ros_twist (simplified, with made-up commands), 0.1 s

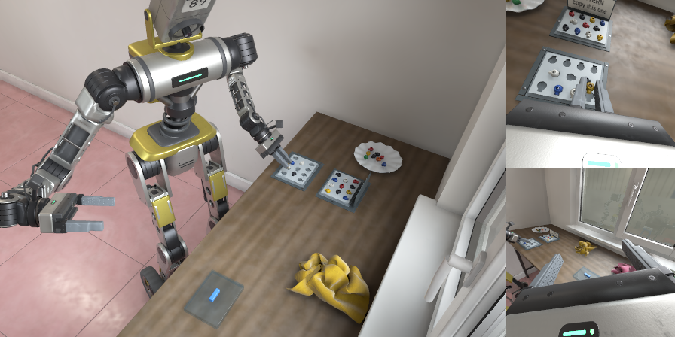R 355 -376 1095, 54 84 -7, 80 -48 36, 110. L 213 326 798, 72 32 -61, 40 -91 0, 16. Base. Camera 1053 -510 1821, -58 47 -67, 60 80 4

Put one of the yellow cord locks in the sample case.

right_twist: {linear: {x: 0.000, y: 0.000, z: 0.000}, angular: {x: 0.00, y: 0.00, z: 0.00}}
right_gripper: {position: 0.110}
left_twist: {linear: {x: -0.010, y: -0.027, z: -0.026}, angular: {x: -0.03, y: -0.02, z: -0.08}}
left_gripper: {position: 0.010}
cmd_vel: {linear: {x: 0.000, y: 0.000}, angular: {z: 0.00}}
